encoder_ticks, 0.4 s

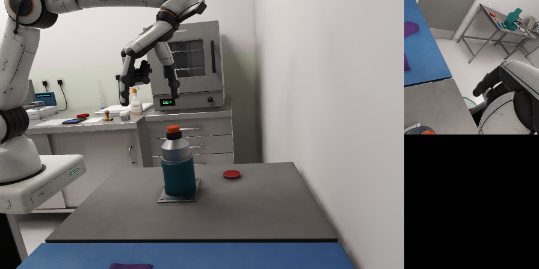R joints -11 24 71 -90 159 75, 555 5 283, -2 -1 -100, -75 -66 2, 83, tips 22 -5 177, 22 137 178, 9 62 105, -14 57 93, -30 55 85. Torso joints 507. Base. Camera 823 -668 370, -19 94 -28, 98 18 -8
1926,2323,2859,1023,3858,2907,83,22,-5,177,22,137,178,9,62,105,-14,57,93,-30,55,85,507,0,0,2048

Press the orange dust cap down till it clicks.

done
